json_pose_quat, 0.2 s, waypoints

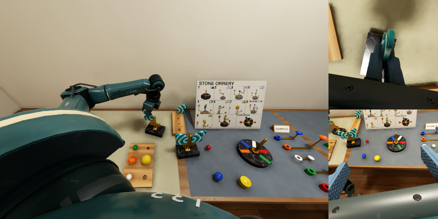R 299 -389 503, 57 65 -51, 77 -63 6, 110. L 399 420 132, -11 26 -96, 93 37 0, 5. Base. Head 39 39. Camera 96 54 544, 60 49 -63, 63 -77 0
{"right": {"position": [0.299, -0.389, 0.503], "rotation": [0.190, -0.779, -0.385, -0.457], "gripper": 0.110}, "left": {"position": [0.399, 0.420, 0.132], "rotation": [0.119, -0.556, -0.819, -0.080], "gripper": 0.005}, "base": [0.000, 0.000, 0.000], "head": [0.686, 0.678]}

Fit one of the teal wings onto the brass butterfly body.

{"left": {"position": [0.399, 0.421, 0.123], "gripper": 0.000}}
